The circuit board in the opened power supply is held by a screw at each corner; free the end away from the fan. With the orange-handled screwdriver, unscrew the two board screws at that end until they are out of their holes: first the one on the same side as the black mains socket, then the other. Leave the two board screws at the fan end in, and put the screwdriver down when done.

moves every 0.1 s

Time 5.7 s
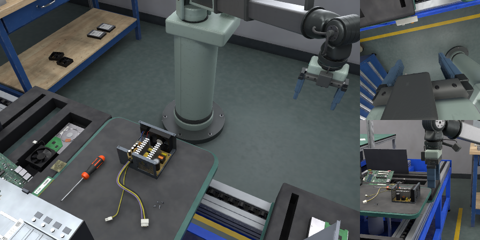C546 R599646414500600500411500546094e590596436

R500500500500500500460
R493501500500500500460
R483502499500500500460
R467504499500500500460
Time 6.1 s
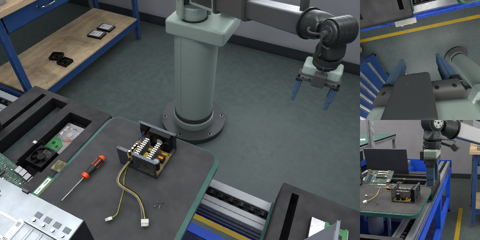C546 R594647414500600500411500545076e587596436

R452505498500501500467
R440506498
R438506498
R435507497
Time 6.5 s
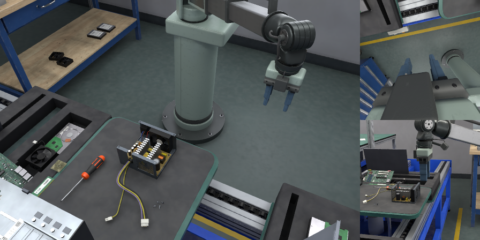C546 R568649413500600500411500546048e565598436

R436507497
R436507498500501500500
R435506498
R436506497
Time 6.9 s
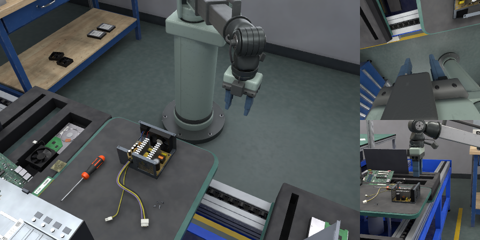C546 R539652412501600500412501547048e540601436

R434506497500501501500
R434507497
R435507498
R434507497
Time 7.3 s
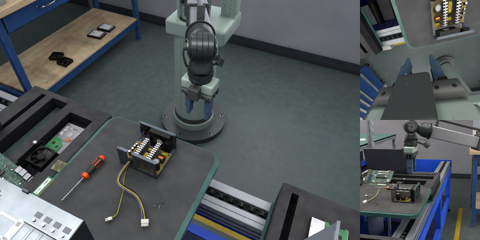C546 R510655411500600500412500548048e514604435

R436507497
R436509497500501500500
R436512498
R437515498
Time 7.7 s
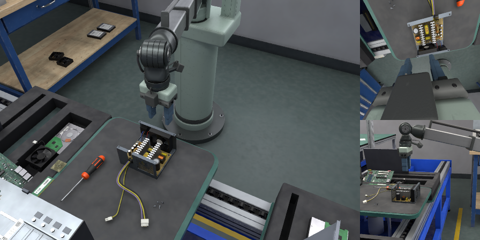C546 R482660409501600500413501549048e488608434

R438517498
R437520497500501501500
R438522497
R441521498
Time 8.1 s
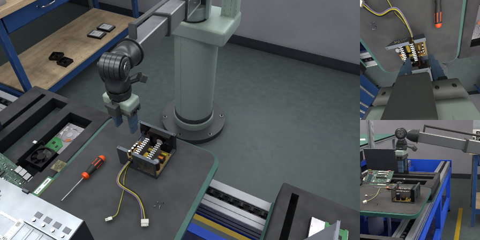C546 R455669408500600500413500549048e464615432

R443520498
R455517498
R467512499
R482506499
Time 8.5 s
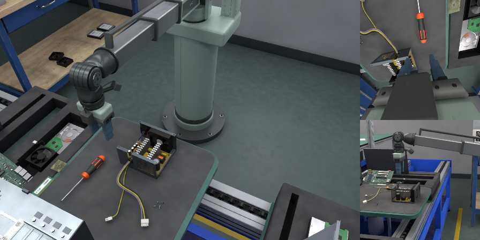C546 R437675408500600500413500549048e446621431

R493502500
R499500500
hold
hold
R496503497
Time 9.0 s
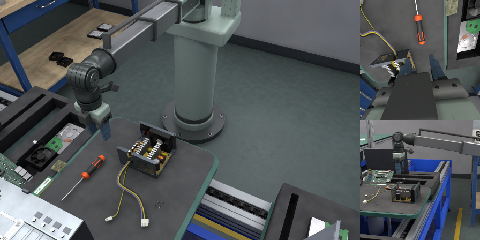C546 R436676408500600500413500549048e444622431

R490508491
R483517484500501500500
R477525478
R478533480
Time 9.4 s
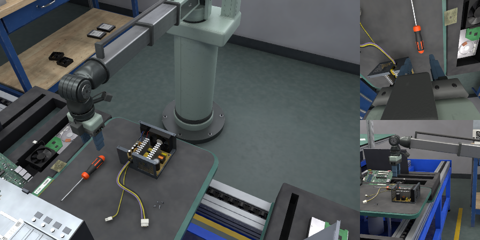C546 R429683401500600500413500550048e438628424

R487540488
R495538496
R498530499
R499516500
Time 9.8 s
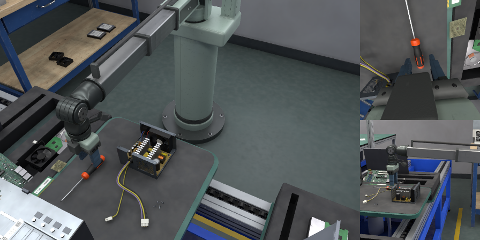C546 R426698398500600500413500550048e434642421

R500506500
hold
hold
hold
R500501500
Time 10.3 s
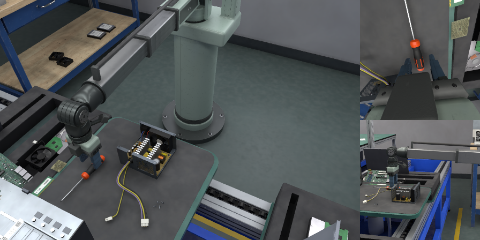C546 R426699398500600500413500550048e435643421

R501504500
R502505500
R503505500
R502505501500501500500
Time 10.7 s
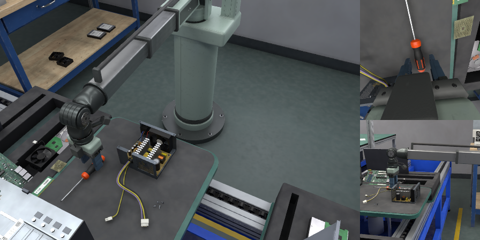C546 R427702398500600500414500550048e435645421

R501505501
R500505500
R500506499
R500506500
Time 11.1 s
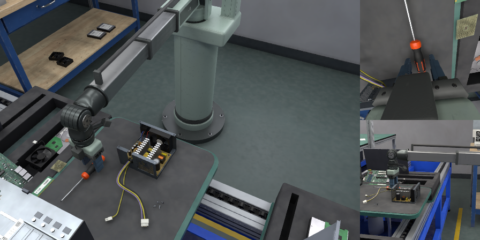C546 R427704398500600500414500551048e435647421

R500505500
R500505500
R500506500
R500506500
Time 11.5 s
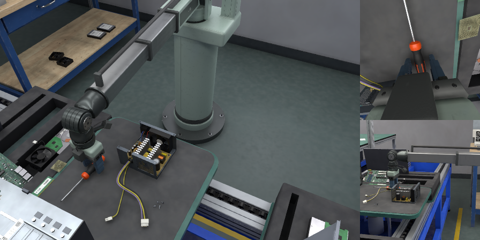C546 R427707398500600500414500551048e436649422

R500505500
R500505500
R500505500
R500500500
hold
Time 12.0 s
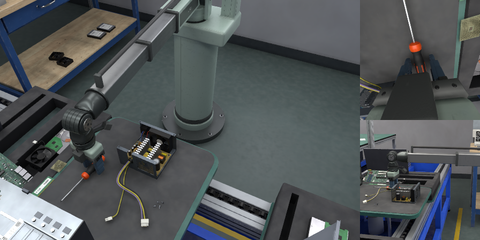C546 R427707398500600500414500551048e435651422

hold
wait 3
R500499500
R500499500500500500460
R500499500500500500460
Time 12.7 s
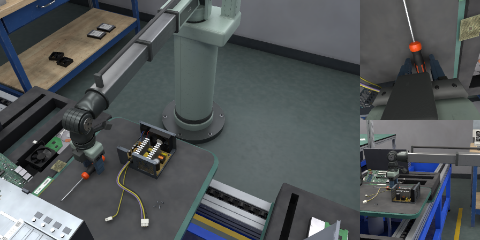C546 R427707398500600500414500551048e436650422

R500500500500500500460
hold
R500500500500500500460
R500500500500500500463
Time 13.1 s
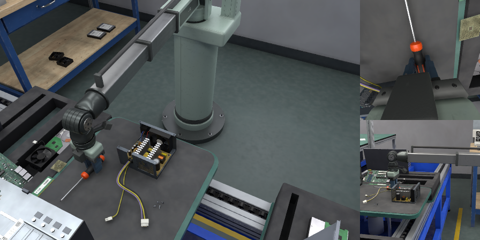C546 R427707398500600500414500551027e436650422

hold
hold
R500498500
R501490502
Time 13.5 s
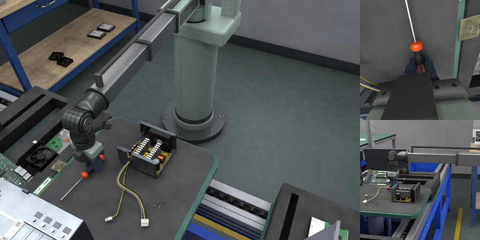C546 R427706398500600500414500551026e436650422

R502483508499499500500
R508485525499497500500
R513490542500496500500
R516495552500496500500
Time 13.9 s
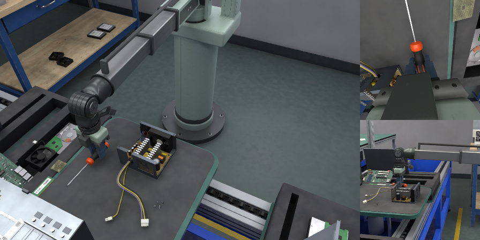C546 R431701411500600499412500547026e439645432

R518498556500495500500
R518500555500495500500
R518501556501495500500
R516504551501495500500
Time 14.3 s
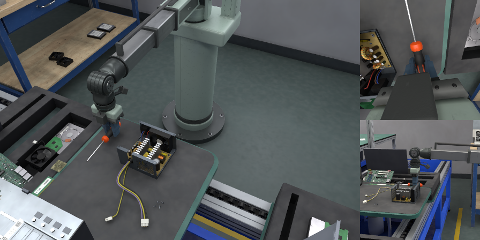C546 R439701436500600500408500540026e447645456

R514507545500495500500
R509513529
R504517513
R501512502
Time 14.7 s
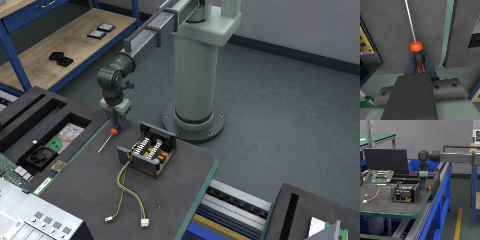C546 R442707446500600499407500537026e451650470

hold
hold
R500500500
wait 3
R500500500500500500522
hold
hold
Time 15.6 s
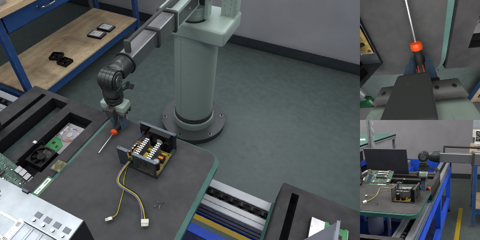C546 R442707446500600500407500537030e451650470

hold
hold
hold
R500499500498500501500
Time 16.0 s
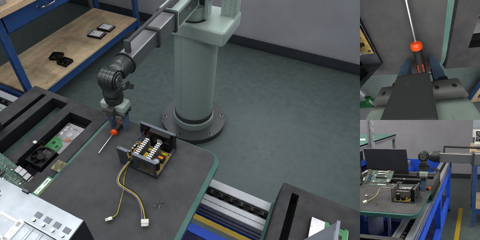C546 R442707446500600499407500537048e451650470

R500497499494500503500
R500496498488500505500
R499495497480500508500
R499494497475500509500
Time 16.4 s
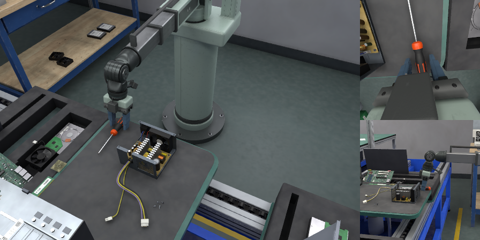C546 R442705445491597477407500537048e455650479

R499493497473500511500
R498494496471500512500
R499496496470500512500
R499497497470500512500
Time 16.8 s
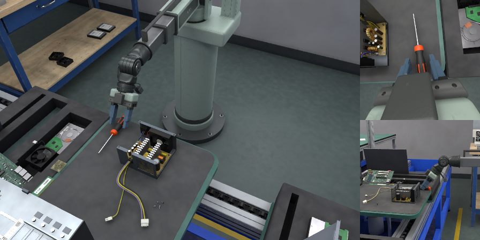C546 R441703444476576440407500537048e463657499

R499497497470499512500
R499497497470499512500
R499499498470500512500
R500500498471500511500
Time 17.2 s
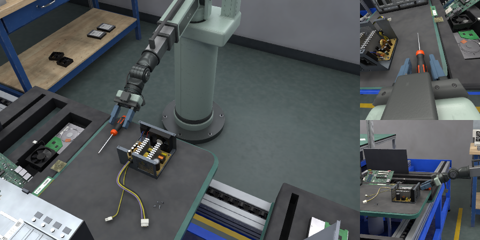C546 R441702442466538414407500537048e469674514

R499501499474500510500
R499502500477500509500
R500503500483500507500
R501504500488500505500
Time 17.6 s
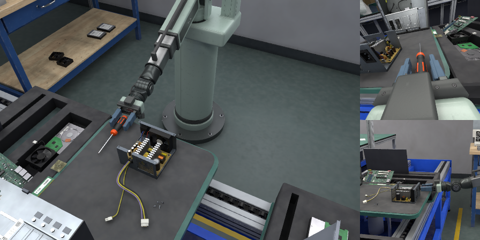C546 R440704442463506407407500537048e470692518

R500502500494500502500
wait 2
R500500500500500500460
R500500500500500500460
R500500500500500500460
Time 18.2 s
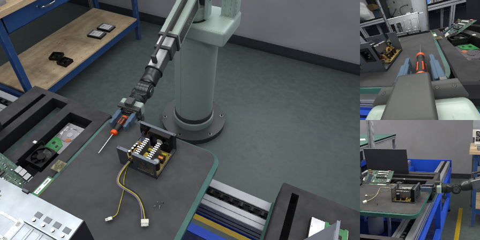C546 R440704442463502407407500537048e470695518

hold
R500500500500500500460
R500500500500500500466
hold
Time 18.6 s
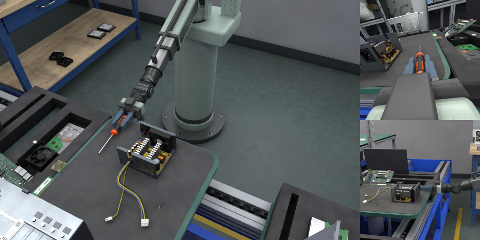C546 R440704442463502407407500537027e470695518

hold
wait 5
R500495500502500499500
R500486500504500499500
R500479500506500498500
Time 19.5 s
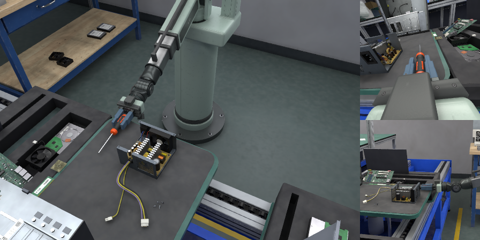C546 R440701442463505407407500537027e470692518

R500477499509500496500
R499477499512500495500
R499477499513500495500
R499474498515500494500
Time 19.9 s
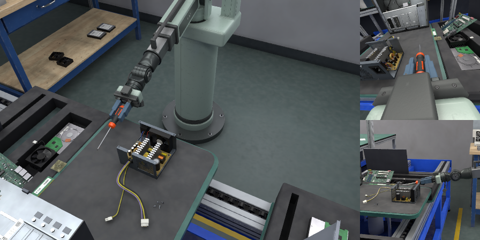C546 R440691442464523410407500537027e470674517

R499470497518500493500
R498467495521500492500
R497468491524500490500
R498470487527500489500
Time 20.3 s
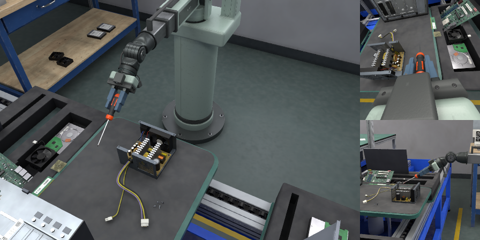C546 R439678440469554422407500537027e466648508

R503474479530500488500
R509479471530501487500
R516484463529502487500
R521490459528503488500
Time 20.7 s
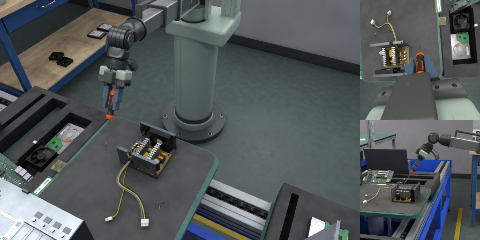C546 R443667428482587454408501538027e462622478

R520495459526503489500
R515497461524502490500
R507499470519501492500
R501500482513501495500
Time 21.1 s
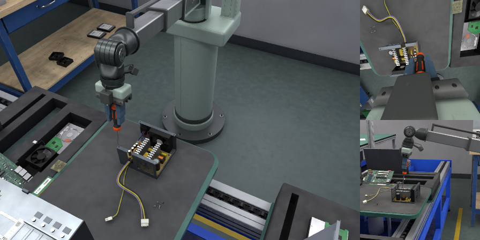C546 R449665412494599488409500541027e460614443

R500500491507500497500
R500500495503500499500
hold
hold
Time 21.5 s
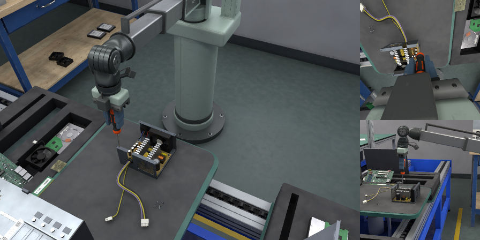C546 R449665410497600494409500542027e458613437

hold
R500500500
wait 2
R504502499
R509503498
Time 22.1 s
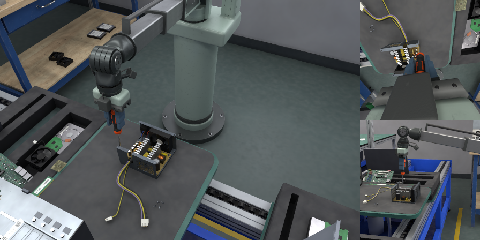C546 R451666409497600494409500542027e459614437

R509503498
R506502499
R503501499
hold
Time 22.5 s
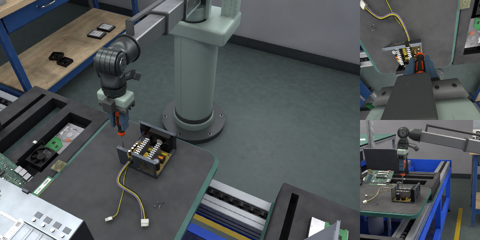C546 R453667409497600494409499542027e462615436

R500500500
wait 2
R499501498
R499502496
R499503495
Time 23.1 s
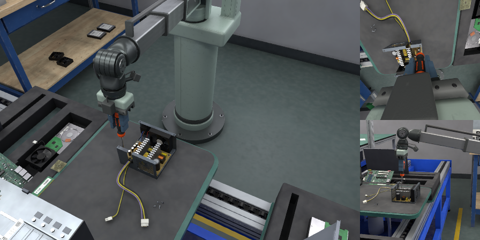C546 R453668408497600494409500542027e461615435

R499503497
R499503499
R499503499
R499503499
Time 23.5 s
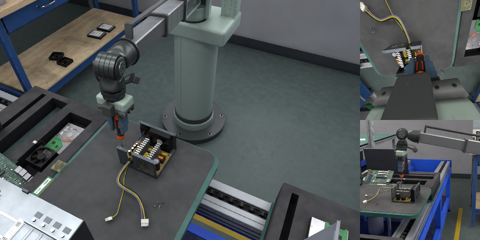C546 R452669407497600494409500542027e461616434

R499503499
hold
R500502500
R500502500
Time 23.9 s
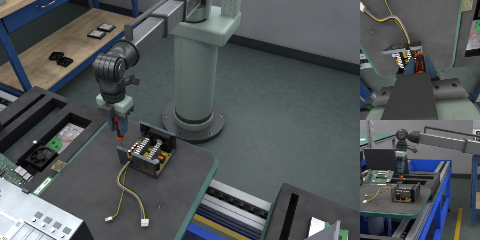C546 R452670407497600494409500542027e461617434

R500502499
R500500500
hold
hold
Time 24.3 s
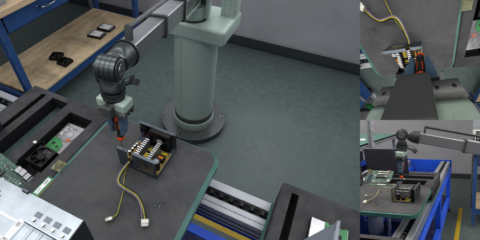C546 R452670407497600494409500542027e461617434

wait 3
R500502500
R501503499501497500500
R501504499501479501500
R500504500502459502500
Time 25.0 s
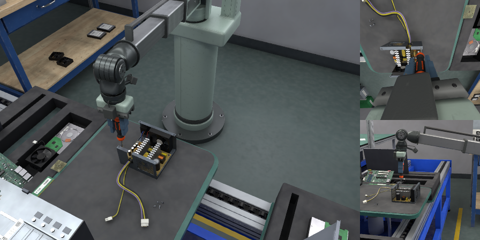C546 R452670407497600494402498521027e461618434

R500503500502450502500
R500502500502450503500
R500502500502449503500
R500502500502449503500
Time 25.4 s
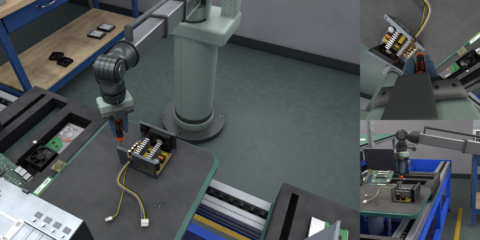C546 R452670407497600494415495448027e461618434

R500502500502449503500
R500502500502449503500
R499502500502448503500
R499502500501449503500
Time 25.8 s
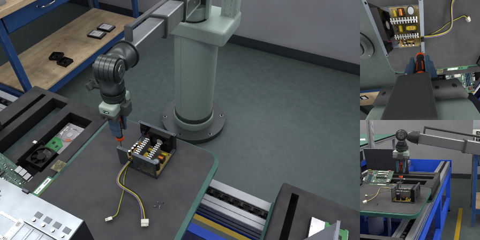C546 R452670407498600495475494403027e461618433

R499502500501448503500
R500502500501448504500
R500502500501448504500
R500502499501449503500
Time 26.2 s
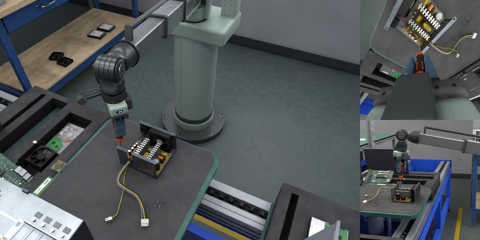C546 R453670407497600494550496413027e461618434

R499502499502448503500
R500502499501452503500
R500502500500469502500
hold
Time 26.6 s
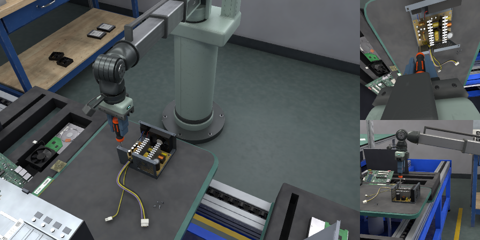C546 R452670407497600495588500453027e461618434

hold
hold
R499500499
R500498500500504500500
R500497500499523499500
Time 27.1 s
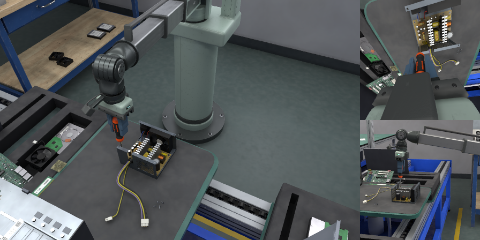C546 R452670407497600495585499447027e460617434

R500498500498544498500
R500500500498553497500
R500500500499555497500
R500499500499555497500
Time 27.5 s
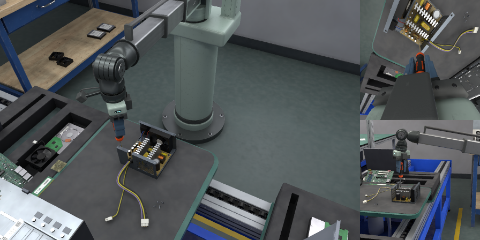C546 R452670407497600495522496403027e461617434

R500499500498556497500
R500500500498555497500
R500500500498556496500
R500500500498555496500
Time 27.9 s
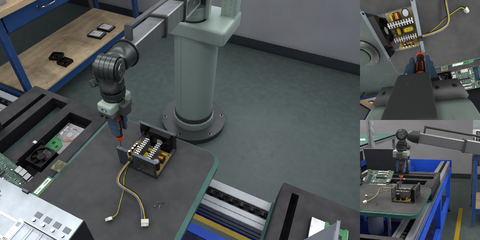C546 R452670407497600494442494419027e461617434

R500499500499556497500
R500500500499555497500
R500500500498555497500
R500500500498555497500
